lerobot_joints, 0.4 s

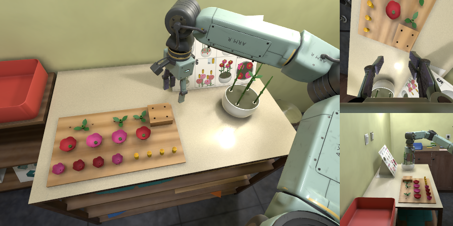R joints 29 111 -81 103 -68 94 -53, 650 209 178, 0 0 -100, 77 64 0, 64. Torso joints 617. Base. Camera 229 197 629, 59 3 -81, 13 -99 6
{"j1.pos": 28.9, "j2.pos": 111.0, "j3.pos": -81.2, "j4.pos": 103.2, "j5.pos": -67.7, "j6.pos": 93.6, "j7.pos": -53.0, "grip.pos": 53, "t1.pos": 617.2, "forward.pos": 0.0, "left.pos": 0.0, "turn_left.pos": 0.0}

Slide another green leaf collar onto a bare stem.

{"j1.pos": 16.3, "j2.pos": 108.1, "j3.pos": -88.4, "j4.pos": 101.4, "j5.pos": -72.0, "j6.pos": 87.9, "j7.pos": -44.0, "grip.pos": 53, "t1.pos": 617.1, "forward.pos": 0.0, "left.pos": 0.0, "turn_left.pos": 0.0}
